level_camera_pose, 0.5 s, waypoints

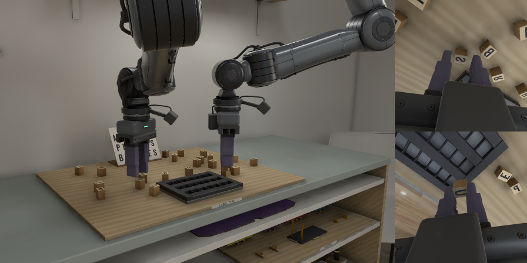R 73 220 847, 0 100 1, -1 -1 100, 19. L -144 240 828, 0 100 0, 44 0 90, 30. Base. Camera 296, 0 17 98, 100 0 0
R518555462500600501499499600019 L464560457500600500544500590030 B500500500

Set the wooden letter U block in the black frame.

R512556453500600500440500580009
